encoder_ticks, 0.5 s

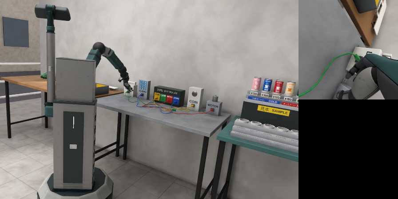R joints 36 24 101 17 -73, 531 -382 885, -6 -67 -74, 89 29 -34, 21, tips 15 22 124, 15 72 126, 6 43 74. Torso joints 485. Base. Camera -1610 -330 1293, 97 -11 -22, -9 -99 9
2462,2325,3200,2244,1214,21,15,22,124,15,72,126,6,43,74,485,0,0,2048

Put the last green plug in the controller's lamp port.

2464,2325,3200,2244,1212,21,16,22,124,15,71,125,6,44,74,485,-10,1,1867
